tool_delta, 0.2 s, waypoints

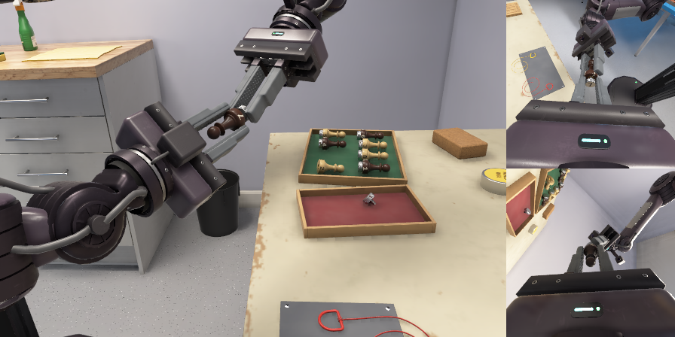R -38 158 463, 60 -12 79, -61 -70 36, 26. L -17 148 488, -51 57 -65, -79 0 62, 19. Camera 350, -2 43 90, 100 5 0

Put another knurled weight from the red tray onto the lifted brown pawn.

R500500501499500554474 L499500498500500500481
